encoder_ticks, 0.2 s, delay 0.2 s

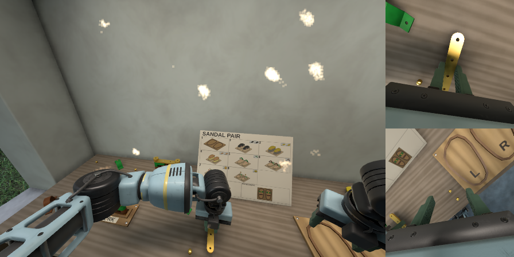R joints 135 64 -105 131 -96 88 97, 425 -299 180, 23 -13 -96, -52 -86 -1, 66. L joints 100 11 -89 90 -105 89 79, 465 -7 31, 0 1 -100, 0 -100 -1, 21. Torso joints 426. Base. Camera 194 15 548, 89 15 -43, 16 -99 0
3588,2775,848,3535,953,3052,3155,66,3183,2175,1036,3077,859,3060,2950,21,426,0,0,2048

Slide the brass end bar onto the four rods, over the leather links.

3588,2774,848,3535,953,3052,3156,66,3246,2298,1092,3199,942,3110,2769,0,426,0,0,2048
